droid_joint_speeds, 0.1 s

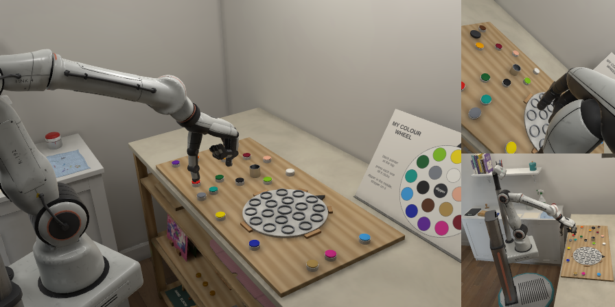R joints 23 -20 134 3 35 -26, 478 -129 179, 0 1 -100, 97 -24 0, 66, tips 22 3 177, 22 120 178, 9 62 106, -14 57 94, -30 56 85. Torso joints 464. Base. Camera -442 -905 805, 71 55 -44, 58 -81 -7

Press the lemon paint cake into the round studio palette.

[0.03, 0.15, 0.30, -0.01, -0.53, 0.42, 0.63, 0.001, 0.026, -0.001, -0.001, -0.029, 0.000, 0.000, 0.000, 0.000, 0.000, 0.000, 0.000, 0.000, 0.000, 0.000, 0.000, 0.000, 0.000, 0.00]
